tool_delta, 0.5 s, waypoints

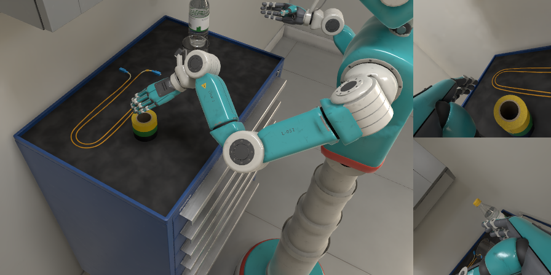R 196 510 905, -91 -17 -37, -40 22 89, 63, tips 10 -8 81, 14 69 82, 3 70 83, -8 70 80, -19 69 68. L -98 603 638, -27 92 29, 88 11 45, 63, tips 10 18 75, 14 -79 76, 3 -80 77, -8 -80 75, -19 -78 61. Camera 726, 3 75 66, 100 -4 0

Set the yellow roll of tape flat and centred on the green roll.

R500500500 L488513483501502500500t499501500i500500500m500500500r500500500l500500500
